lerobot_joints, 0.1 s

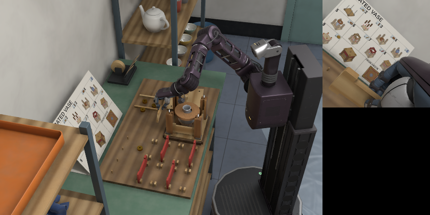R joints 139 9 -123 98 89 -74 105, 533 -3 231, 18 -5 -98, 90 -39 18, 3, tips 13 30 104, 20 46 106, 6 47 105, -9 36 47, -18 35 42. Torso joints 545. Base. Camera 643 1374 1468, -6 -74 -67, -99 12 -4
{"j1.pos": 139.3, "j2.pos": 8.7, "j3.pos": -122.9, "j4.pos": 97.6, "j5.pos": 89.1, "j6.pos": -73.6, "j7.pos": 105.1, "grip.pos": 4, "thumb_x.pos": 12.6, "thumb_y.pos": 30.1, "thumb_z.pos": 104.5, "index_x.pos": 20.0, "index_y.pos": 45.5, "index_z.pos": 105.7, "middle_x.pos": 5.5, "middle_y.pos": 46.7, "middle_z.pos": 105.0, "ring_x.pos": -8.9, "ring_y.pos": 35.7, "ring_z.pos": 46.6, "little_x.pos": -18.3, "little_y.pos": 35.2, "little_z.pos": 42.4, "t1.pos": 544.8, "forward.pos": 0.0, "left.pos": 0.0, "turn_left.pos": 0.0}

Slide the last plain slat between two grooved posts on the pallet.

{"j1.pos": 144.8, "j2.pos": 10.4, "j3.pos": -125.8, "j4.pos": 104.4, "j5.pos": 89.0, "j6.pos": -72.2, "j7.pos": 108.5, "grip.pos": 0, "thumb_x.pos": 13.7, "thumb_y.pos": 42.8, "thumb_z.pos": 100.2, "index_x.pos": 18.1, "index_y.pos": 37.6, "index_z.pos": 102.8, "middle_x.pos": 5.1, "middle_y.pos": 42.5, "middle_z.pos": 103.2, "ring_x.pos": -9.1, "ring_y.pos": 35.9, "ring_z.pos": 46.3, "little_x.pos": -17.9, "little_y.pos": 35.2, "little_z.pos": 42.3, "t1.pos": 544.7, "forward.pos": -0.1, "left.pos": 0.0, "turn_left.pos": 0.0}
